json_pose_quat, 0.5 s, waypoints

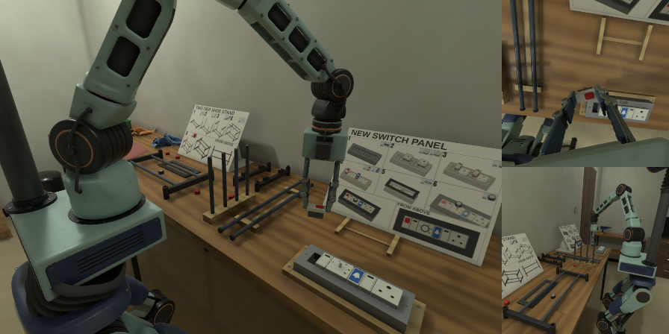R 402 -317 141, 0 0 -100, 38 -93 0, 44. Base. Camera -124 -544 445, 71 61 -36, 65 -76 1
{"arm": {"position": [0.402, -0.317, 0.141], "rotation": [0.001, 0.981, 0.193, -0.001], "gripper": 0.044}, "base": [0.000, 0.000, 0.000]}

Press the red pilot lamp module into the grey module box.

{"arm": {"position": [0.344, -0.346, 0.132], "rotation": [-0.003, 0.806, 0.592, -0.001], "gripper": 0.033}}
